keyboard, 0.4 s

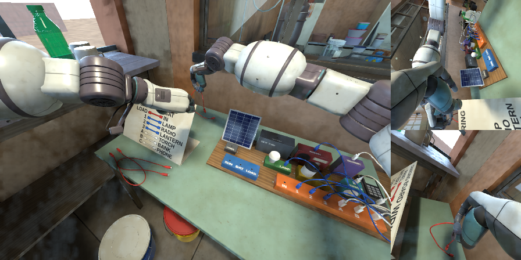R 10 324 687, -4 98 20, -43 -20 88, 0, tips 24 48 134, 28 64 136, 9 56 79. L -47 278 424, 15 69 71, -99 13 9, 11, tips 21 -36 153, 23 -81 155, 9 -54 93. Base. Camera 585, 0 66 75, 100 0 0

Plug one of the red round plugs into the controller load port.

R> d15 r85 s22 i6 e10 j2
